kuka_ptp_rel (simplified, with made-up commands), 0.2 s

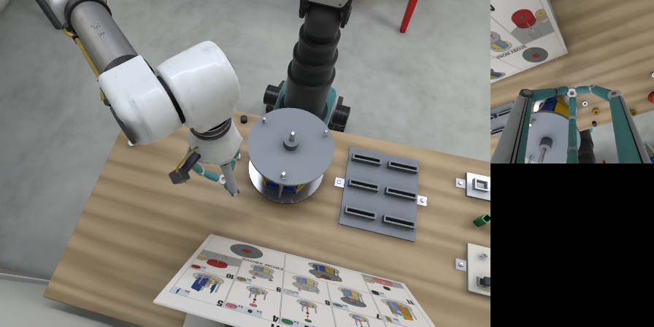R joints 100 31 -89 84 -86 93 8, 579 -65 138, 0 1 -100, -70 -72 -1, 16, tips 0 -16 199, 13 7 199, -11 7 199. Torso joints 290. Camera 782 75 738, -37 -17 -91, -35 94 -3

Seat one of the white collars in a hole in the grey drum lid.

PTP_REL {A1 2.82, A2 -4.91, A3 0.27, A4 -0.63, A5 2.70, A6 1.23, A7 4.53}
GRIP(1.4)
